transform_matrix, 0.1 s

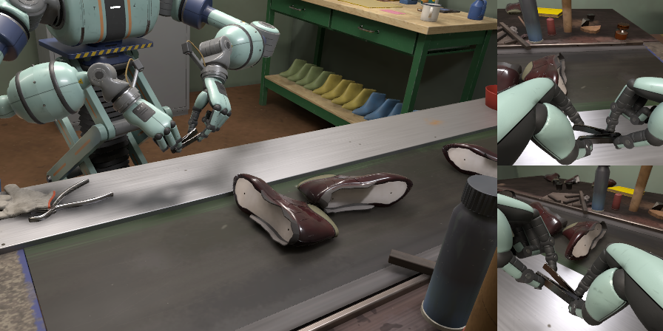R 538 -130 86, 1 49 -87, 100 -2 1, 0, tips 16 36 124, 16 57 125, 6 45 63, -10 43 56. L 550 -74 109, -14 -52 -84, -99 11 9, 9, tips 16 -31 123, 15 -65 125, 7 -44 64, -10 -41 57. Camera 1308 -751 559, -58 67 -46, 73 68 7
right matrix: 0.011 1.000 0.014 0.538 0.870 -0.016 0.492 -0.130 0.492 0.006 -0.870 0.086; gripper: 0.000; thumb: 0.016 0.036 0.124; index: 0.016 0.057 0.125; middle: 0.006 0.045 0.063; ring: -0.010 0.043 0.056
left matrix: -0.043 -0.989 -0.138 0.550 -0.845 0.110 -0.524 -0.074 0.533 0.094 -0.841 0.109; gripper: 0.009; thumb: 0.016 -0.031 0.123; index: 0.015 -0.065 0.125; middle: 0.007 -0.044 0.064; ring: -0.010 -0.041 0.057

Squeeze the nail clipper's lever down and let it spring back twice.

right matrix: 0.012 1.000 0.014 0.538 0.870 -0.017 0.492 -0.130 0.493 0.006 -0.870 0.086; thumb: 0.020 0.051 0.119; index: 0.019 0.041 0.119; middle: 0.006 0.045 0.062; ring: -0.010 0.044 0.056
left matrix: -0.062 -0.983 -0.173 0.553 -0.840 0.145 -0.522 -0.074 0.538 0.113 -0.835 0.108; gripper: 0.019; thumb: 0.016 -0.021 0.123; index: 0.016 -0.074 0.124; middle: 0.007 -0.044 0.068; ring: -0.010 -0.040 0.062
